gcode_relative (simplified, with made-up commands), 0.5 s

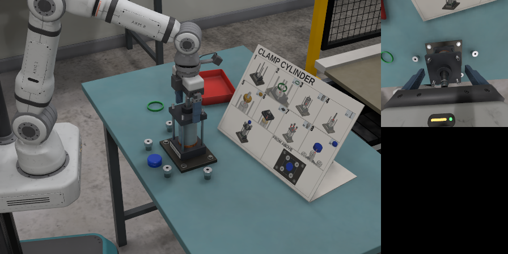R 512 -95 164, -1 0 -100, 31 -95 -1, 102. Camera 336 -1386 1027, 12 81 -58, 99 -14 0

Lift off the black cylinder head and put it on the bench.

G91 G1 X0.7 Y0.2 Z-5.8 A-0.1 B-0.4 C0.0 S70.0
